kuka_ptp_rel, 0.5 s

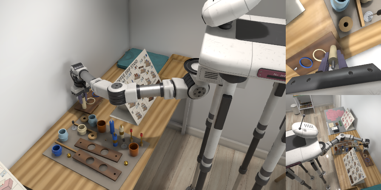R joints -27 86 96 64 91 83 168, 882 -57 84, 0 0 -100, 42 91 0, 24. Torso joints 686. Base. Camera 217 1004 1126, 20 -74 -64, -96 -28 1

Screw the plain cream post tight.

PTP_REL {A1 0.04, A2 -0.01, A3 -0.01, A4 -0.07, A5 -0.01, A6 0.03, A7 0.41}
GRIP(38.8)
